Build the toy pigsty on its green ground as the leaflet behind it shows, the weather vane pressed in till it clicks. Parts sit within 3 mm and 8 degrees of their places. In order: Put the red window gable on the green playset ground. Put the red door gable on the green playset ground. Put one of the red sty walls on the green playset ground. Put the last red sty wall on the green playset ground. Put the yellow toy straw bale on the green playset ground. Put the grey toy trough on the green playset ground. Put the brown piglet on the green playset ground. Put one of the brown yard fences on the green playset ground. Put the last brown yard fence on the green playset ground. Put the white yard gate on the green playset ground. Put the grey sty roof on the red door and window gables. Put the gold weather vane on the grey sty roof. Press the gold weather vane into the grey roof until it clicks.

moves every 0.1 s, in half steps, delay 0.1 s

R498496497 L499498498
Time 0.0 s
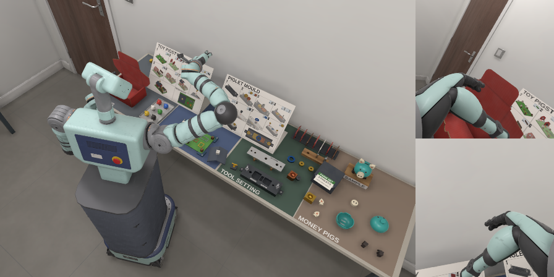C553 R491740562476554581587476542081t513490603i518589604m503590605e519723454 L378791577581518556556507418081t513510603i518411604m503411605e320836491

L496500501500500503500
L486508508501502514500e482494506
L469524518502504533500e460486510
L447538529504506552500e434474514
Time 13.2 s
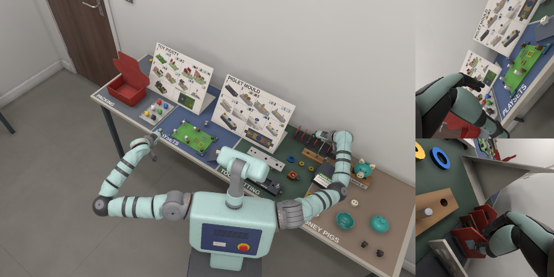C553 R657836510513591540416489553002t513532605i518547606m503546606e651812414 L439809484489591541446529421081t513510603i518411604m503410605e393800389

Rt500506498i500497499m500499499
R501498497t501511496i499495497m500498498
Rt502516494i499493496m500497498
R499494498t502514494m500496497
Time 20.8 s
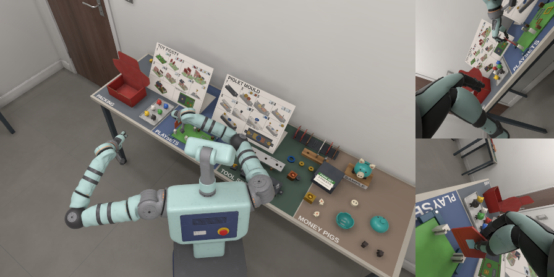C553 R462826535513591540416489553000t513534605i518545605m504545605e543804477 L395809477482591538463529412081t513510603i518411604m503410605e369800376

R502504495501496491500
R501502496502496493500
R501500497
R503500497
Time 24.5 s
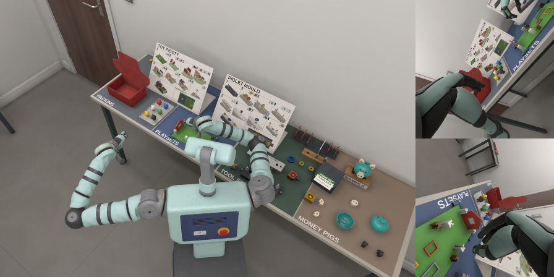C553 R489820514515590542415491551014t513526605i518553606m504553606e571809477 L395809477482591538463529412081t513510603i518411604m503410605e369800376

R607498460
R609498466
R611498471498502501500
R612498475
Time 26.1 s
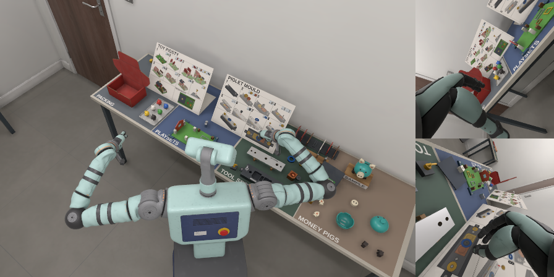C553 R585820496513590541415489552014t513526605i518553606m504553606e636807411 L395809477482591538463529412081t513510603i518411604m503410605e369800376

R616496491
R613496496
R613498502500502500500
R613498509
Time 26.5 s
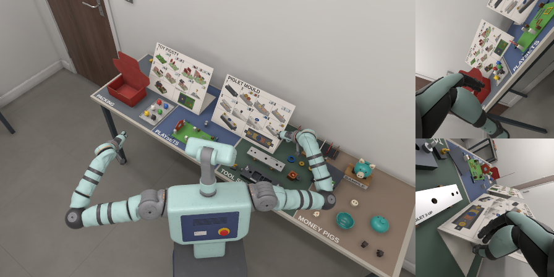C553 R609819496513590541415489552014t513526605i518553606m504553606e636813404 L395809477482591538463529412081t513510603i518411604m503410605e369800376

R612500516
R607502528
R590506551500502500500e497488558
R567512574
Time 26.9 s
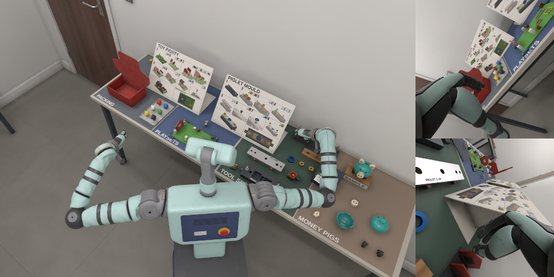C553 R632820504512591541415488552014t513526605i518553606m504553606e635811411 L396809477482591538463529412081t513510603i518411604m503410605e369800376

R532520590499502498500
R504520594
R492518579
R491516558
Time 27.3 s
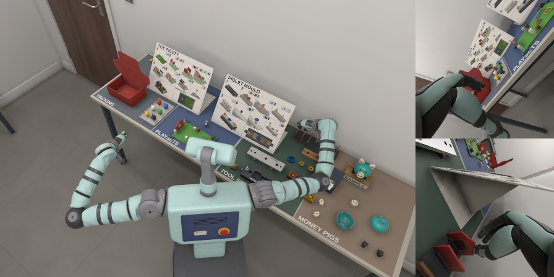C553 R635825523513591539416489552014t513526605i518553606m504553606e631809429 L395809478481591538463529412081t513510603i518411604m503410605e369800376

R494512532
R499508509
R499504498
hold
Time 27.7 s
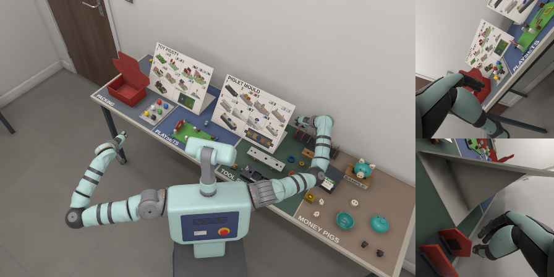C553 R634828527513591540416489553014t513526605i518553606m504553606e629810433 L396809477481591538463529412081t513510603i518411604m503410605e369800376

hold
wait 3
R497498497
hold
hold
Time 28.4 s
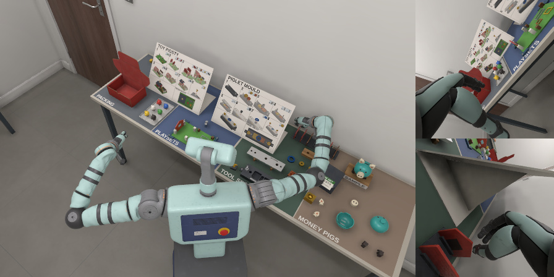C553 R633828527513591540416489553014t513526605i518553606m504553606e629810433 L395809477481591538463529412081t513510603i518411604m503410605e369800376

R499496498
hold
R499506498
R499524496
R499534496t500507500i500494500m500494500
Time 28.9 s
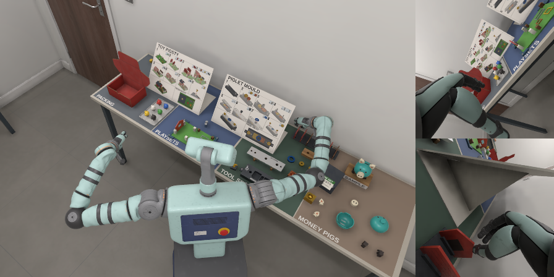C553 R633831527513591540416489553014t513526605i518553606m504553606e629812432 L395809477482591538463529412081t513510603i518411604m503410605e369800376

R499534498
R501524497t500507500i500494500m500494500
Rt500506499i500493499m500494499
R499498496t500504499i499497499m500498499
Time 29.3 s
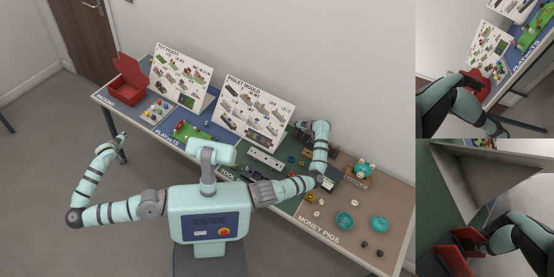C553 R634836527513591540416489553001t513533605i518547606m504546606e628814432 L395809477481591538463529412081t513510603i518411604m503410605e369800376

Rt501509497i499495498m500498498
R499498498t502514495i499493497m500497498
Rt502515494i499492497m500495498
Ri499491496
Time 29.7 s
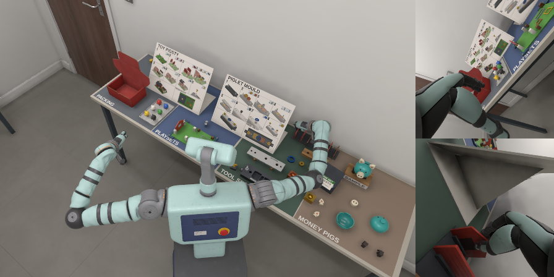C553 R633836527513591540416489553000t513534605i518546606m503547605e628815432 L395809477482591538463529412081t513510603i518411604m503410605e369800376

R499484498m500494497
R499462498
R499436498
R499412498
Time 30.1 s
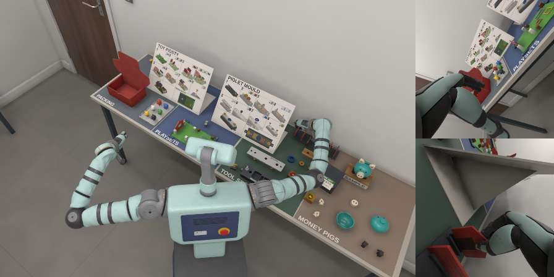C553 R633829527513591540416489553000t513534605i517546605m503546605e629811432 L396809477481591538463529412081t513510603i518411604m503410605e369800376

R499394498
R499388498
R499388496
R499388496
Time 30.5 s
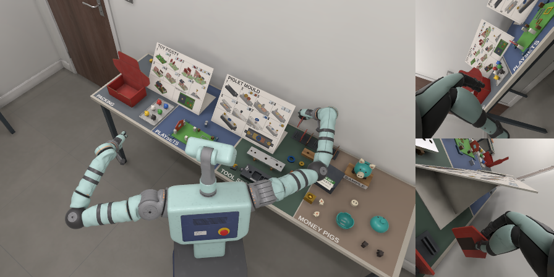C553 R633806527513591540416489553000t513534605i517546605m503546605e630797436 L395809477481591538463529412081t513510603i518411604m503410605e369800376

R494388496
R489388493
R484390491
R474392486t501514494m501495498
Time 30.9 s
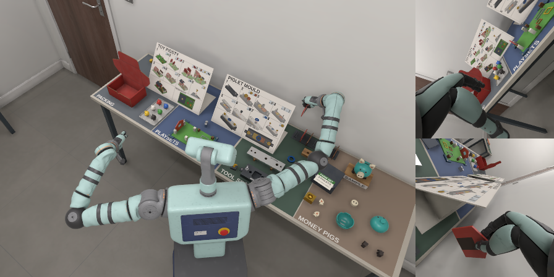C553 R631782526513591540416489553000t513534605i517546605m503546605e626784442 L395809477481591538463529412081t513510603i518411604m503410605e369800376

R461400480
R446410473
R428430466
R413454459
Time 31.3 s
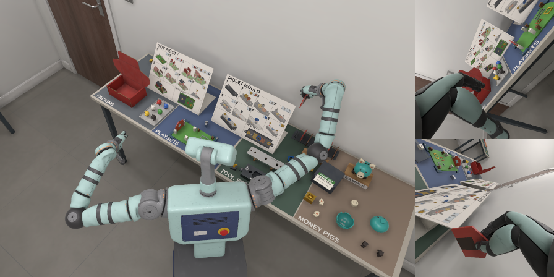C553 R620763521514591540416490553000t513534604i517546605m503546605e625775442 L395809477481591538463529412081t513510603i518411604m503410605e369800376

R404476456501500502500
R398490458
R397498462
R396500469
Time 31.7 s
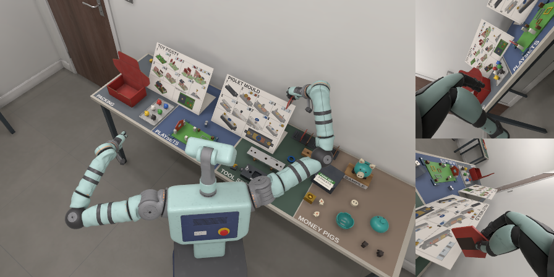C553 R598760512514590540416489554000t513534604i517546605m503546605e628774436 L395809477481591538463529412081t513510603i518411604m503410605e369800376

R391500475
R391500479
R390498482
R391498486
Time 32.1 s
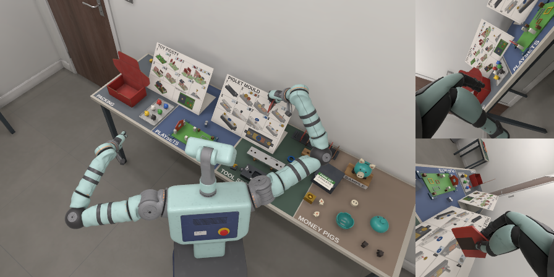C553 R575761507514591540416489554000t513534604i517546605m503546605e625773441 L395809477481591538463529412081t513510603i518411604m503410605e369800376

R390498488
R388498491
R389498493t500514495e444492569
R390498495
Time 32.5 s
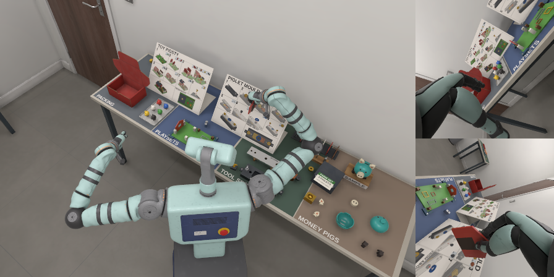C553 R551761505514591540416489553000t512534604i517546605m503546605e615770454 L395809477481591538463529412081t513510603i518411604m503410605e369800376

R390498496
R390498496
R392498496
R393498498
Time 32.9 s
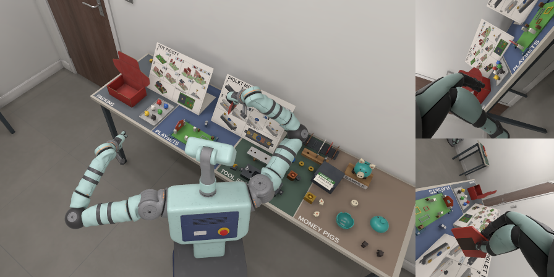C553 R526761504514591540416490553000t512534605i517546605m503546605e599765465 L395809477481591538463529412081t513510603i518411604m503410605e369800376

R392496500e412486544
R393498504e406490540
R395498514503500501500e401492533
R397498526
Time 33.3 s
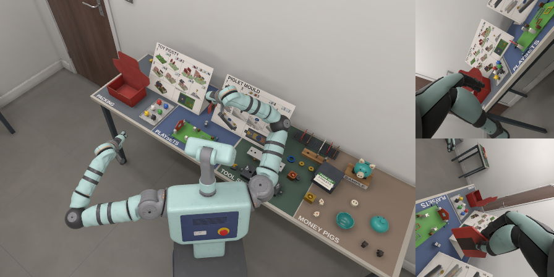C553 R502761505514591540416490554000t512534605i517546605m503546605e579761473 L395809477482591538463529412081t513510603i518411604m503410605e369800376

R407500542
R420504560
R435526568
R452560557
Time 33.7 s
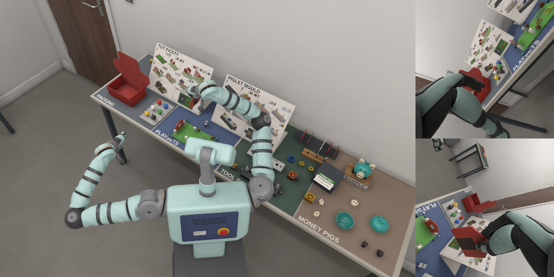C553 R483763517514591540416490554000t512534605i517546605m503546605e559762476 L395809477482591538463529412081t513510603i518411604m503410605e369800376

R472586540
R489598523
R497606510
R501606502
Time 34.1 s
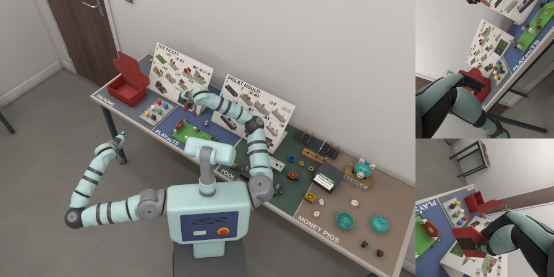C553 R478784523514590541416489553000t512534605i517546605m503546605e559776479 L395809477482591538463529412081t513510603i518411604m503410605e369800376

R502606499
R503606497
R503606497
R504604499
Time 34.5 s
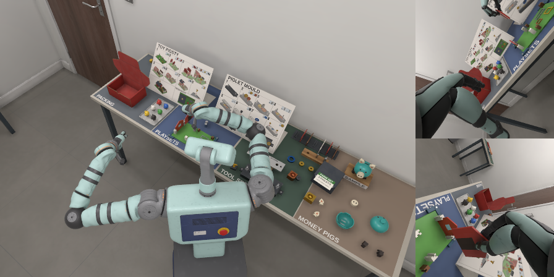C553 R478808523514590541416488553000t512534605i517546605m503546605e562791480 L395809477482591538463529412081t513510603i518411604m503410605e369800376

R503592497
R501570497
R501546497
R503522497
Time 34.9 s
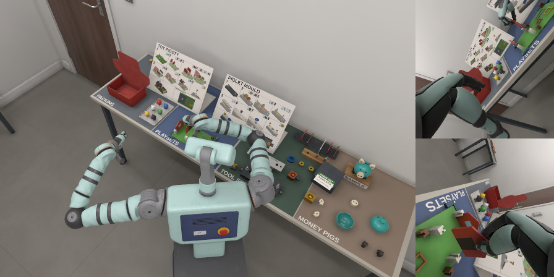C553 R478825523513590541416488553000t512534605i517546605m503546605e564801479 L395809477482591538463529412081t513510603i518411604m503410605e369800376

R503508497
hold
R502496499
hold
hold
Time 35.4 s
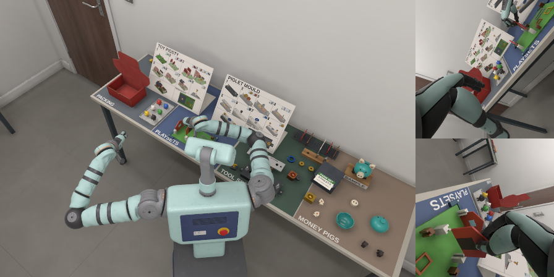C553 R478826523513590541416489553000t512534605i517546605m503546605e564802479 L395809477482591538463529412081t513510603i518411604m503410605e369800376

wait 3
R504496499
hold
R503496497
R503496497
hold
hold
R501500497499500498500
R501502497498500494500
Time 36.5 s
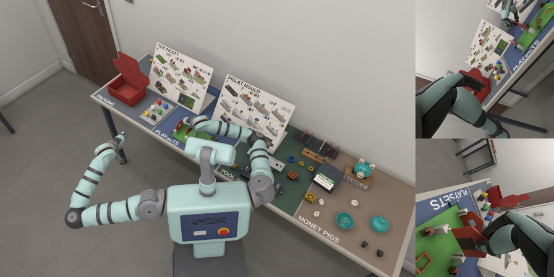C553 R479826523514590541416489553000t512534605i517546605m503546605e564802479 L395809477482591538463529412081t513510603i518411604m503410605e369800376

R501502497
R501502497
R503502497
R503500497
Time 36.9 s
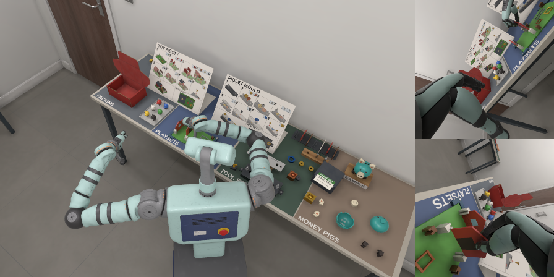C553 R479828523516590540416491553000t512534605i517546605m503546605e564802479 L395809477482591538463529412081t513510603i518411604m503410605e369800376

R501500497
R501500497
R502502499
R502502499
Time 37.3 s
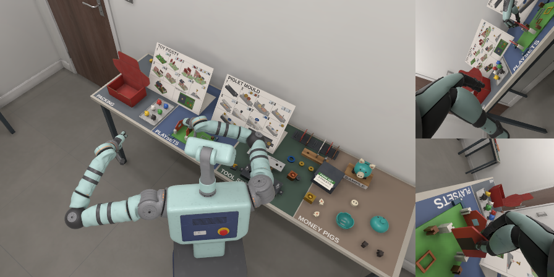C553 R479829523516590540416491553000t512534605i517546605m503546605e564802479 L395809477482591538463529412081t513510603i518411604m503410605e369800376

hold
R503498497
hold
hold
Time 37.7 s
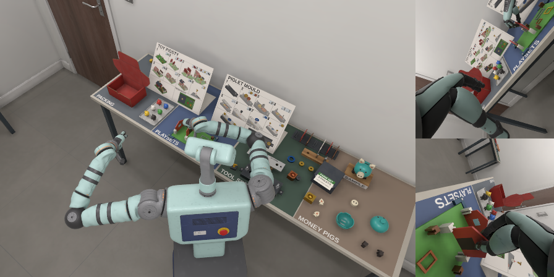C553 R479829523516590540416491553000t512534605i517546605m503546605e564803479 L395809477482591538463529412081t513510603i518411604m503410605e369800376

R502508499
R502520499
R503526497
R503524497t501511496i500494498m500496498
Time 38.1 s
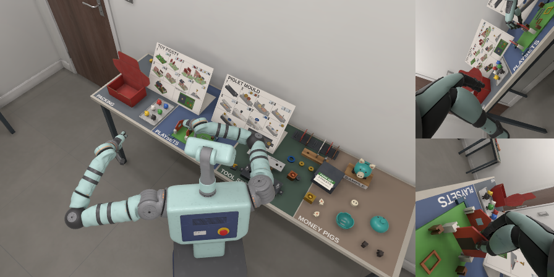C553 R479833523516590540416491553000t512534605i517546605m503546605e564805479 L395809477482591538463529412081t513510603i518411604m503410605e369800376

R501512497t500504499i500498499m500499499
Rt500499500i500501500m500501500
Rt500499500i500501500m500501500
Rt500498500i500502500m500502500
Rt500498500i500502500m500502500
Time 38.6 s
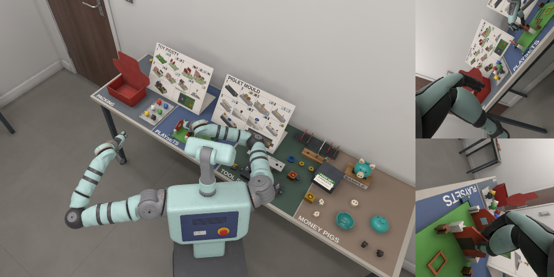C553 R479835523516590540416491553003t512532605i517548605m503548606e564806478 L395809477482591538463529412081t513510603i518411604m503410605e369800376

Rt500494500i500505500m500505500
hold
Ri500503500
hold
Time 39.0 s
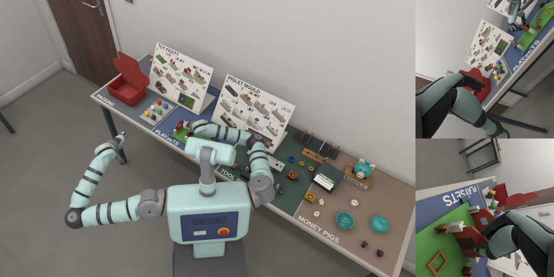C553 R479835523516590540416491553013t512526605i517552605m503552606e564806478 L395809477482591538463529412081t513510603i518411604m503410605e369800376

hold
Rt501500500
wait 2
R502480499
R502458499
R503444497
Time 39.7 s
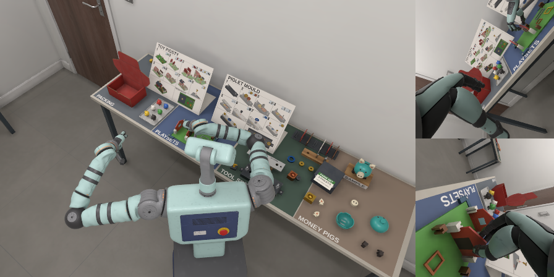C553 R479831523516590540416491553014t513526605i517553605m503553606e564804479 L395809477482591538463529412081t513510603i518411604m503410605e369800376

R503436497
R501444497
R501458497
R501474497
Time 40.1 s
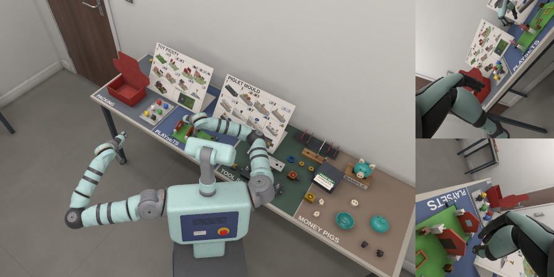C553 R479820523516590540416491553014t513526605i517553605m503553606e563798480 L395809477482591538463529412081t513510603i518411604m503410605e369800376

hold
hold
hold
B500499497
B498496488
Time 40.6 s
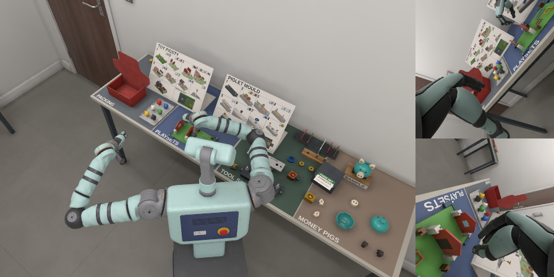C553 R479819523516590540416491553014t513526605i517553605m503553606e563797480 L395809477482591538463529412081t513510603i518411604m503410605e369800376

B496492474
B494487461
B492483450
B490480441
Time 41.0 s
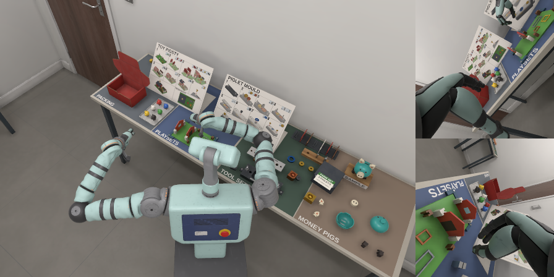C553 R497819523520590538421491561014t513526605i517553605m503553606e581797470 L410809485485591540455529416081t513510603i518411604m503410605e376799389

B489479433
B488477428
B488476426
B488476427
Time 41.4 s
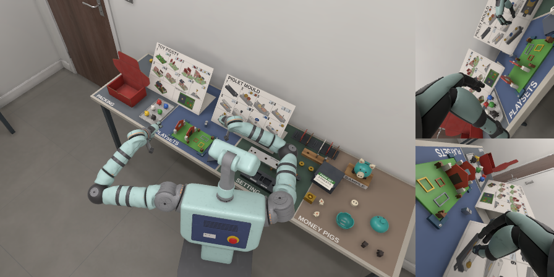C553 R539820516527590533435491576014t513526605i517553605m503553606e610797447 L445809498494591542438529427081t513510603i518411604m503410605e393800411

B489478431
R500496497 B490480437
B491482445
B492485455
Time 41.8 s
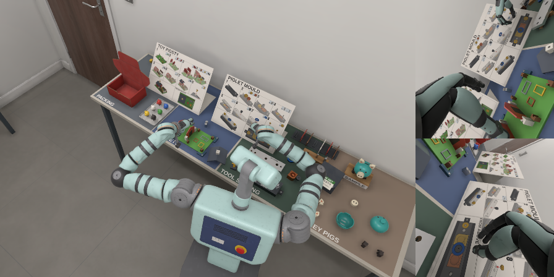C553 R578819502533590527452491587014t513526605i517553605m503553606e632797421 L482809503502591542425529441081t513510603i518411604m503410605e412800428

B495489467
B497494480
B499497491
B501497491
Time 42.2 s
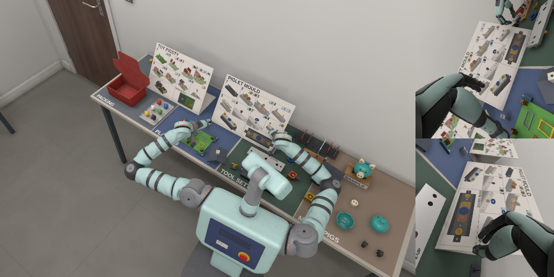C553 R593819493535590524460491591014t513526605i517553605m503553606e639797411 L499809502506591542420529448081t513510603i518411604m503410605e420800433

B502493480
B502488466
B502484454
B503480443
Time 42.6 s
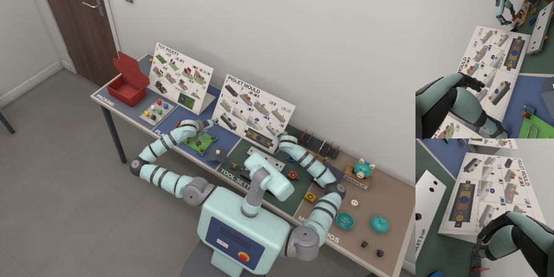C553 R607819487537590521467491594014t513526605i517553605m503553606e649797398 L513809504509591541416529454081t513510603i518411604m503410605e432799442

B503477435
B503476430
B503475427
B503474427
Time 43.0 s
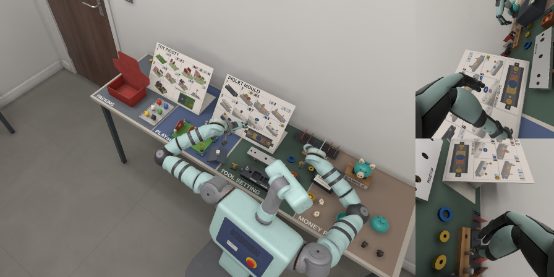C553 R642820465541590513487491599014t513526605i517553605m503553606e665797368 L554809500517591538409529472081t513510603i518411604m503410605e463800456

B503475429
B503477433
B503479440
B502482450
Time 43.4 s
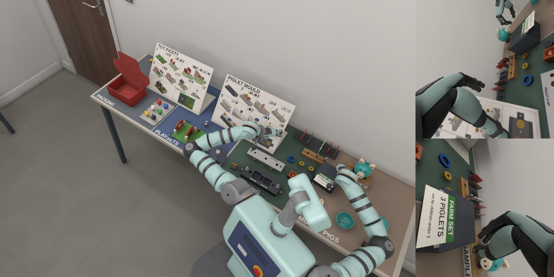C553 R673819434543590505508491599014t513526605i517553605m503553606e675797336 L594809487525591534405529492081t513510603i518411604m503410605e494800463

B502486461
B501491474
B501496488
hold
